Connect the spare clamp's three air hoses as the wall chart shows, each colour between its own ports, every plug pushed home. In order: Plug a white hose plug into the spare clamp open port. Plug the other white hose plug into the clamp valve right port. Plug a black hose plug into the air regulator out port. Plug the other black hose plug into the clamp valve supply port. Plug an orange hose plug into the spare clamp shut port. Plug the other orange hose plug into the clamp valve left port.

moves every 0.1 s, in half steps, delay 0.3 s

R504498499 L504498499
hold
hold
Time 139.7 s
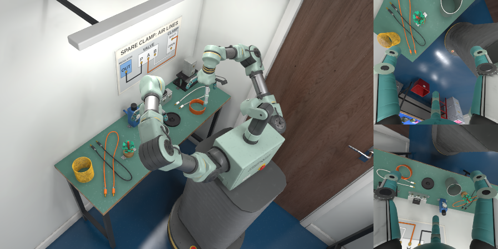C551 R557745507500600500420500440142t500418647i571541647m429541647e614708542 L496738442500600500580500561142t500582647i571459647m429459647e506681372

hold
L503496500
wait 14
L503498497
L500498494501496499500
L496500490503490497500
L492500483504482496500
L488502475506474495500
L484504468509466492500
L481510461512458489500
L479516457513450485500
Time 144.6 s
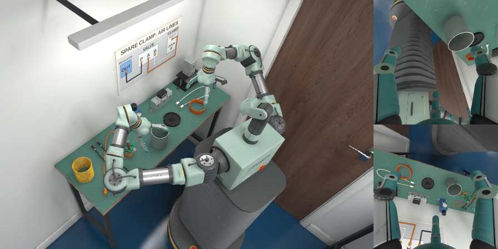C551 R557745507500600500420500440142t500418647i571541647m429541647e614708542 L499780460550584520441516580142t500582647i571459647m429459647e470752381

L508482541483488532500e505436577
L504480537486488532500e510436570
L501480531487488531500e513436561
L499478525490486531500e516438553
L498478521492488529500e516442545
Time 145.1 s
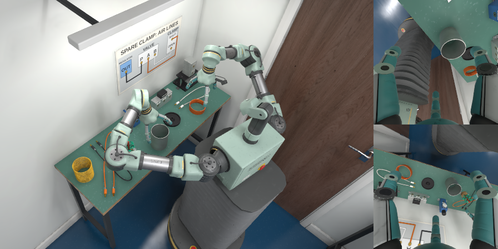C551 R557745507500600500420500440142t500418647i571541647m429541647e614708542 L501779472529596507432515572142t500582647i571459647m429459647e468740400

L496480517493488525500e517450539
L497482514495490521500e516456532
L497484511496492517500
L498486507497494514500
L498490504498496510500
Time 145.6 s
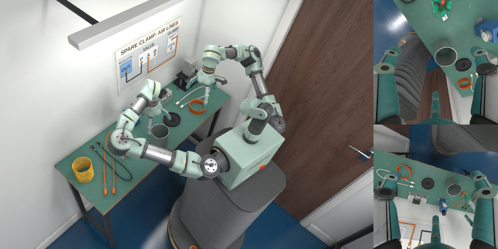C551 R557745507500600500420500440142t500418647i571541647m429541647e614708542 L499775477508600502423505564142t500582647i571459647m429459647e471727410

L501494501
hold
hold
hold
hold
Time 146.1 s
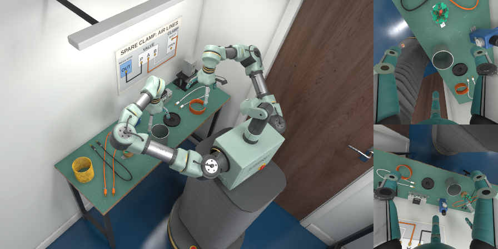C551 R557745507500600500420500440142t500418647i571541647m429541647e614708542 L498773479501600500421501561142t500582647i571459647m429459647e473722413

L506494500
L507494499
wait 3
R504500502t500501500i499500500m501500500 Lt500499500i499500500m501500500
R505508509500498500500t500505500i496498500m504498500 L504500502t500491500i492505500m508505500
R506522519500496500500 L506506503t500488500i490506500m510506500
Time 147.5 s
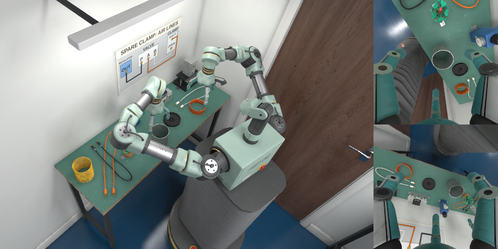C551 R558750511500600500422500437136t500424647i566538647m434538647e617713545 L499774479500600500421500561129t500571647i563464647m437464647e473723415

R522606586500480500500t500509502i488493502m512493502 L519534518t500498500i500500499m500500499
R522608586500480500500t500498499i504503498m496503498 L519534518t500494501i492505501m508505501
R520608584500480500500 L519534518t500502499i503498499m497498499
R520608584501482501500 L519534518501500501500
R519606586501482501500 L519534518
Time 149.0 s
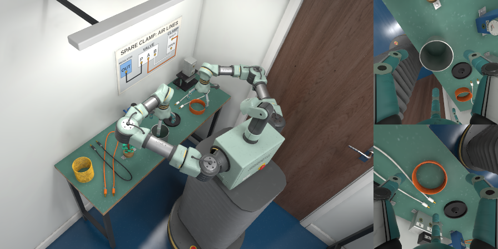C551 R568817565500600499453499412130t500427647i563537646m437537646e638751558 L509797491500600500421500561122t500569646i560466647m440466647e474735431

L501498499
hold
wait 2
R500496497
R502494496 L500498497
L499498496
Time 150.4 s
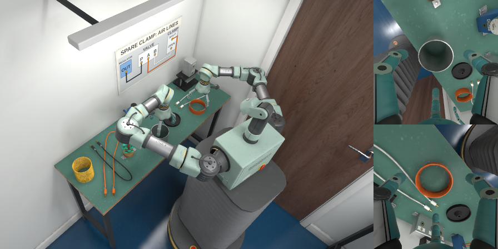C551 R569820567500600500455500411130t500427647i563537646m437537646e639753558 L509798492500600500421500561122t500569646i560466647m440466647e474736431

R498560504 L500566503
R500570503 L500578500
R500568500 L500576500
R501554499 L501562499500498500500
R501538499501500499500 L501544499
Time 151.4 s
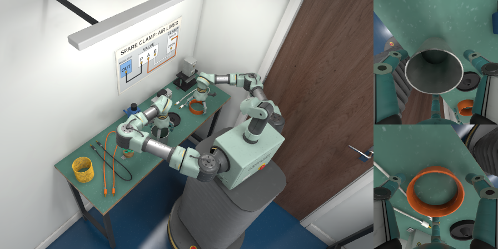C551 R569838568501600500456500410130t500427647i563537646m437537646e637763557 L509818493500600500420500561122t500569646i560466647m440466647e473748433

hold
Rt500509500i492495500m508495500 Lt500491500i493504500m507504500
Rt500513500i489493500m511493500 Lt500487500i490506500m510506500
Rt500511500i489494500m511494500 Li490506500m510506500
Rt500506500i495497500m505497500 Lt500494500i496502500m504502500
Rt500500501i499499500m501499500 Lt500502501i501500500m504502500
Ri490494501m510494501 Lt500505501i496503500m504502500
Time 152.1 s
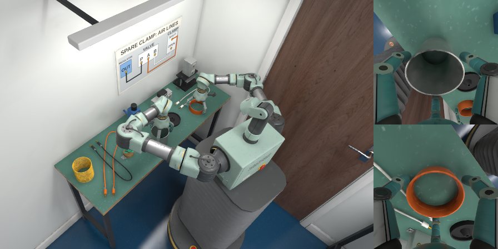C551 R569838568501600500456501410110t500437647i554531646m446531646e637764557 L509818492500600500420500561104t500559646i552470647m448470647e473749433

Rt500508501i481489500m519489500 Lt500496501i486508500m513508500
Rt500515501i474486498m526486498 Lt500487500i476514498m521512497
Ri476488498m524488498 Lt500484499i474514497m523513496
Rt500516500 Lm523512496
R502494496 L501494501
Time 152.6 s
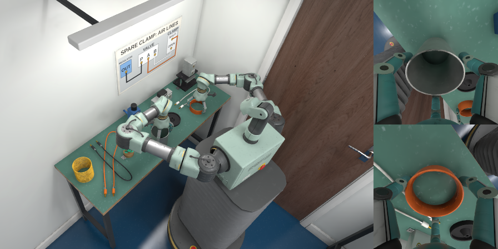C551 R569838568501600500456501410104t500437647i551528647m449528647e637763557 L509818492500600500420500561099t500559647i551471647m453473647e473749433

R506488492499500501500m524488498 L507486502i475514497
R511484485 L517482501500502500500
R517482474499502501500 L530478500
R520488468 L538482498
R521498467 L540490499
R515508475m523487497 L531498499e509504522
R511512485 L517504498e508502515
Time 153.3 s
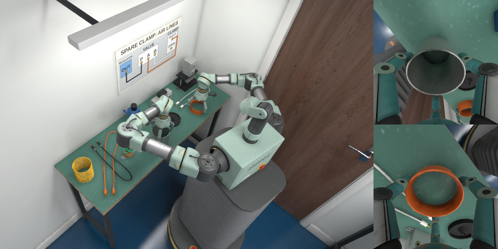C551 R570836566500600500455500410103t500438647i551528647m449528647e639763557 L511817493500600499421500561095t500557647i550472647m453475647e474748434

R503508494 L507502499e503500506
R502506496 Lm524510497e503504506
hold
hold
Ri477487498m523487498
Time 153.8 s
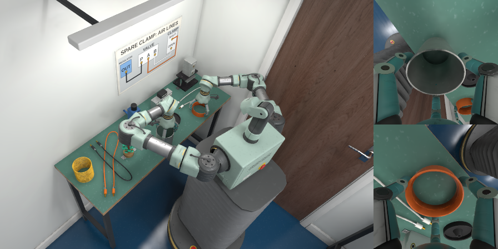C551 R572837562500600500455500411103t500438647i551528647m449528647e642764557 L517818493500600500421500561095t500557647i550472647m453475647e475748437

hold
Rt500511501i482490499m517490499 L501498499t500490500i481510499m518508498
Rt500504500i494497500m506497500 Lt500497500i494503500m506503500
Rt500499500i501501500m499500500 Lt500501500i501500500m499500500
Rt500498500i502501500m498501500 Lt500502500i501499500m498499500
Rt500497500i502502500m498502500 Lt500503500i502498500m497498500
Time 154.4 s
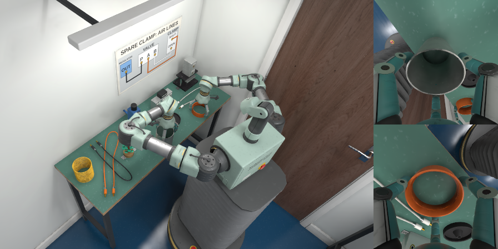C551 R572838562500600500455500411104t500437647i551528647m448528647e641764557 L517818493500600500421500561096t500558647i551472647m454474647e475749437

Rt500496500i503502500m497502500 L500498497t500504500i503498500m496498500
Rt500495500i507505500m494505500 Lt500506500i506496500m492495500
Ri506504500 Lt500504500i503497500
Rt500499500
Lm498498499
hold
Ri500501500
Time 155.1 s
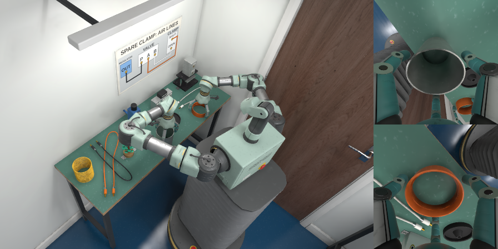C551 R572838562500600499455500411120t500430647i559533647m442533647e641764557 L517818493500600500421500561113t500565647i557468647m445470647e475749437

hold
R503498497
R503494497 L503496497501500501500
R503484497 L503484497
R503466497501498501500 L502468496
R503442494501494501500 L500440497501504499500
R505422490501486501500t500504500i497498500m503498500 L499418493501508499500t500495499i497502499m504502500
R506410483501472499500t500512500i490494500m510494500 L495408486500520500500t500487499i491505499m511506500
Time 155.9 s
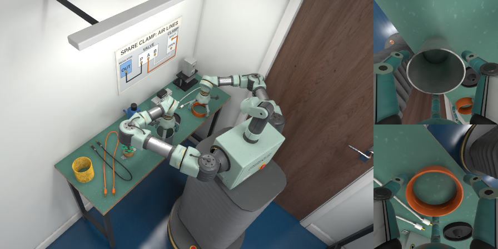C551 R573837562500600500455500411121t500431647i559534647m441534647e642763557 L517817493499600500421500561114t500565647i556467647m443468646e475749437

R512410475501458499500m510494500 L491408478500534500500i490506500m511506501
R516416467500444500500t500508500i491495500m510494500 L486418470500552500500i489506500m511506500
R516424461500434500500t500504500i490494500m510494500 L483428464500564500500t500497500i489506500m511506499
R518428457499428499500t500504500i490494500m510494500 L481436458499570501500t500497500i490506496m510506496
R518432457500426497500t500506499i490494498m510494496 L481440458499572501500t500494500i490506492m510506491
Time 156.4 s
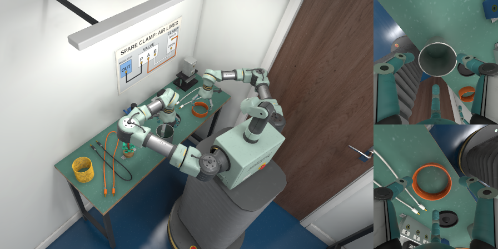C551 R574821559499600501471500404100t500442647i551529647m450529647e644754558 L516801491500600501430499571092t500553646i548473646m453473647e474738434

R520432457499426499500t500508499i490494493m511494492 L481442458500574500500t500491498i488507487m512507487
R520432457500426500500t500508500i490494489m511494488 L481444461500572500500t500488493i489506490m510506490
R520432457500424500500t500512495i489494489m511494490 L482450465500564500500t500488490i490506494m510505495
R519432456500424500500t500512491i490495492m510495494 L486458470499552501500t500487489i491505498m509505498
R519432458500424500500t500511488i491495496m509495497 L491472478499536501500t500490493i495503500m505503500
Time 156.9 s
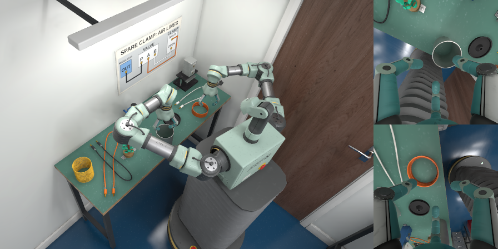C551 R577808552500600500518500402073t500449646i537521644m465520643e648743558 L512789483500600501469499595063t500546646i531482638m469482638e473728425

R519432458500426500500t500512491i492495499 L496482487500520500500t500493497i496502500m504502500
R519432458500426500500t500509495i495497500m504497500 Lt500495499m502501500
R519432458501428499500t500507498i497498500 Lt500494500
R517438463500434497500t500504499 Lt500497499i499501499
R514448468499444499500t500504500m501500500 Lt500496498i496503497m504503497
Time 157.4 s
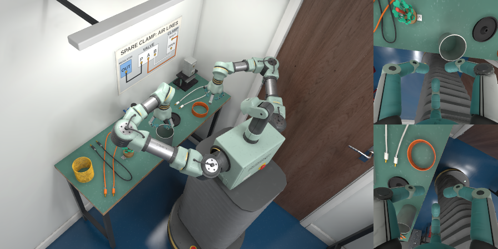C551 R582792542499600500571501429035t500470634i520512633m480512632e651733557 L509781478500600501504499600032t500527633i519489633m481489633e473722417

R511464476499460499500t500504500 Lt500499499i499501499m502501499
R508476485500474500500t500504499i498499498m503499498 Lt500497499i495503498m505503498
Rt500505498i495497497m506497497 Lt500500501i500500501m500500501
Rt500501500i500500501m499500500 Lt500500501i502499502m497498502
Ri502501501m498501501 Lt500500501
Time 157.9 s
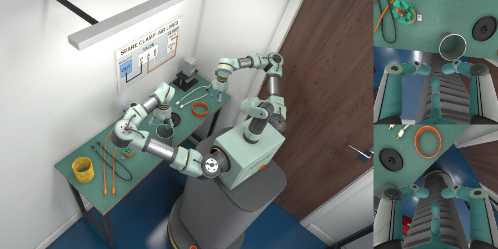C551 R585782536500600500593500464027t500478633i518511633m482511633e653724554 L509781478500600501505499600024t500522631i516491631m484491631e473722417

hold
hold
B501501497
B502504486
B504509471
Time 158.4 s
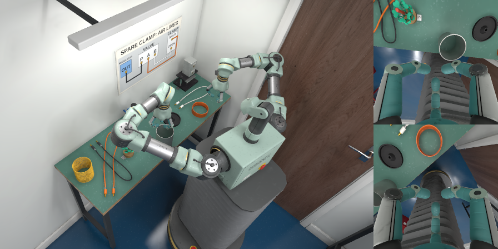C551 R585781535500600500595500468025t500479632i518510632m482510632e653723554 L509781478500600501504499600026t500521632i518490632m482489633e473722417

B507514457
B510517445
B511520435
B512522429
B513523426
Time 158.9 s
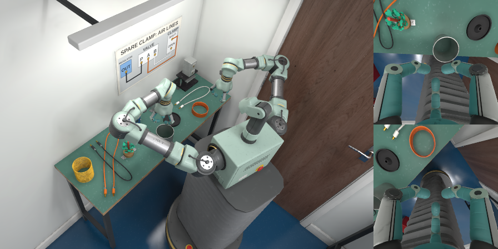C551 R591781536500600500591500459026t500479632i519511632m482510632e659723550 L510781486500600501514499599026t500521632i518490633m482489633e469722427

B513522427
B512520431
B510518439
B508515450
B506511463
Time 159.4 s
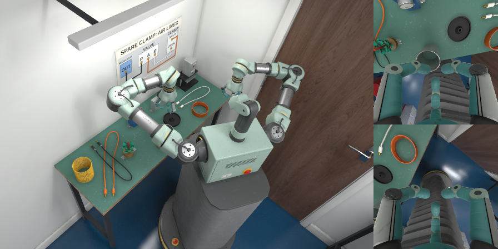C551 R607781536500600500577500436026t500479632i519511632m482510632e676723532 L515781509500600501539499592026t500521632i518490633m482489633e461722461

B504507478
hold
hold
hold
hold
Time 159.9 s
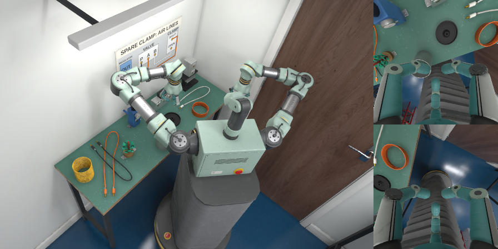C551 R615781535500600500567500426026t500479632i519511632m482510632e684723519 L521781520500600501552499585026t500521632i518490633m482489633e460722484

hold
R499498497
hold
hold
hold
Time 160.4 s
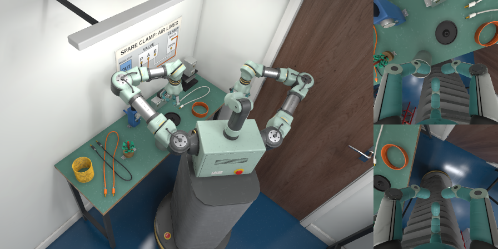C551 R616781535500600500567500426026t500479632i519511632m482510632e684723518 L521781520500600501552499586026t500521632i518490633m482489633e460722484

R490504503 L498502506500506500500
R475512511 L493506514500516500500
R451526525 L486516533500530500500
R430536537 L479522548500544500500
R410546547 L474530563500556500500
R397554553 L470532570502564501500
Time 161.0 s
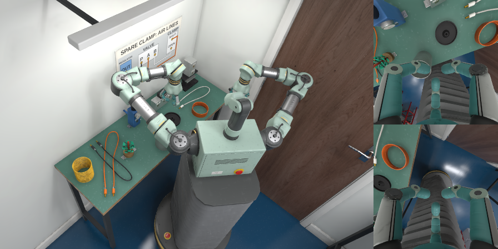C551 R614782535500600500568500426026t500479632i519511632m482510632e683723520 L521781521500600501554499584026t500521632i518490633m482489633e460722484

R390558555 L468536574502568501500
R387558556 L468536574502570501500
R389558557 L470536574502572501500
R389558557 L470536574502572501500
R389558557 L470536576502572501500
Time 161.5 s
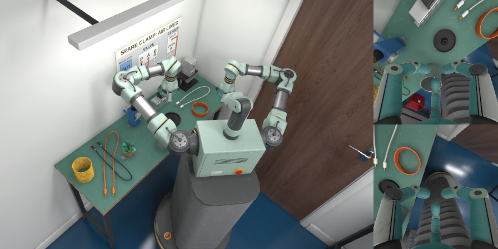C551 R596792545500600500567500426026t500479632i519511632m482510632e664728530 L515788534501600500582499557026t500521632i518490633m482489633e462725487

R389558557 L470534576502570501500
R391558558 L470534576501570503500
R391558558 L472534575502570501500
R396556555 L473534571502568501500
R405550550 L475532566502562501500
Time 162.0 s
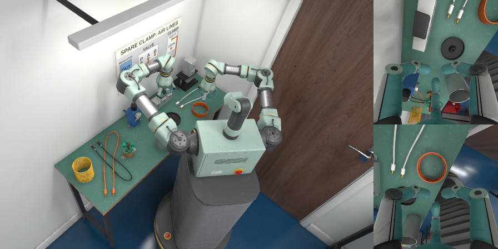C551 R572804557501600500568499426026t500479632i519511632m482510632e638737536 L508796551501600500600499508026t500521632i518490633m482489633e467728494

R425540540 L480524552502550501500
R446528528 L487516538501538503500
R471514516 L495506521
hold
R500498500 L502498501500504500500
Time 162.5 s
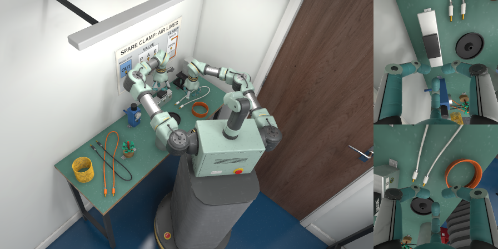C551 R550816568501600499567499426026t500479632i519511632m482510632e610747533 L502804566501600500593499463026t500521632i518490633m482489633e474732501

hold
hold
hold
hold
L503496497
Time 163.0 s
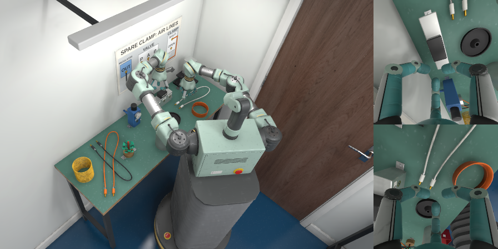C551 R546818571500600500568500426026t500479632i519511632m482510632e604749531 L501805569500600500589500453026t500521632i518490633m482489633e476733503

hold
R506496496 L506494496
hold
hold
R505498498
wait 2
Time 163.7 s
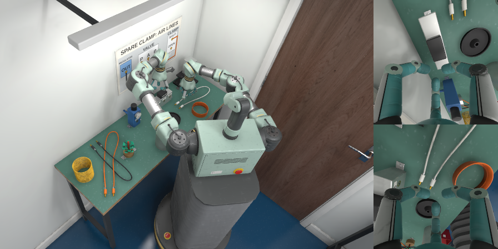C551 R546818571500600500568500426026t500479632i519511632m482510632e605749532 L501805568500600500589500453026t500521632i518490633m482489633e476733503

R505512498500498500500
R507528498500496500500
R508558501500490500500
R508580501500486500500
R510594501500484500500
R509594499499486502500
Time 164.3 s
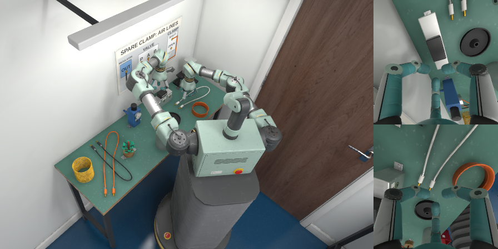C551 R546821571500600500569500427026t500479632i519511632m482510632e605750532 L501804568500600500588500453026t500521632i518490633m482489633e476733503

R510578497499490502500
R511558493
R511536491
R511522491
R510512491
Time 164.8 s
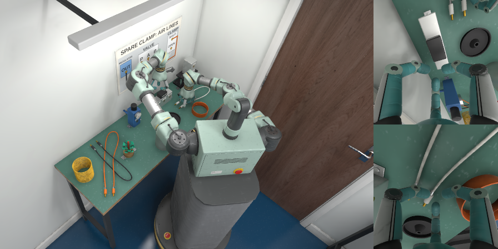C551 R548840572500600499575500434026t500479632i519511632m482510632e602762530 L501805568500600500588500453026t500521632i518490633m482489633e476733503

R507506492
hold
Ri500500501
hold
Rt500500501
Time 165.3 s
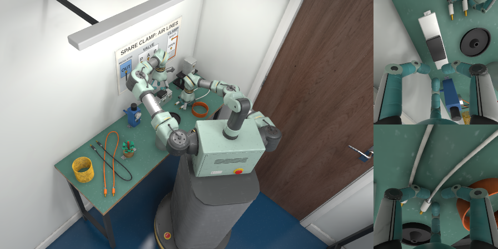C551 R549844571500600500576500434026t500479632i518510632m482510632e603766529 L501804568500600500588500453026t500521632i518490633m482489633e476733503

Rm499501501
hold
Ri500501501
Rt500505500i496498500m504498500
hold
Ri496498500
